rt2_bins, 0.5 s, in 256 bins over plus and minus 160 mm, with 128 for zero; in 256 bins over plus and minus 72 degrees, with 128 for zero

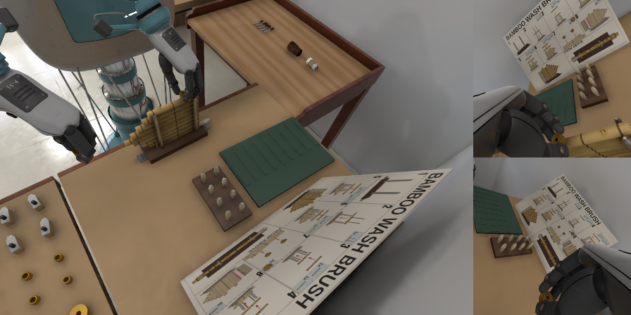R 476 -195 220, 0 0 -100, 87 49 0, 10, tips 15 33 124, 24 57 126, 5 58 126. L 395 38 158, 1 -1 -100, -91 -41 -1, 12, tips 15 -32 125, 24 -59 125, 7 -60 126. Base. Camera 802 -163 586, -39 39 -84, 60 80 9

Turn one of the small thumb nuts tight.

0 128 128 128 128 128 128 255 128 128 128 128 128 128 128 128 128 128 129 128 129 129 39 255 128 123 127 127 131 128 127 130 127 128 128 128
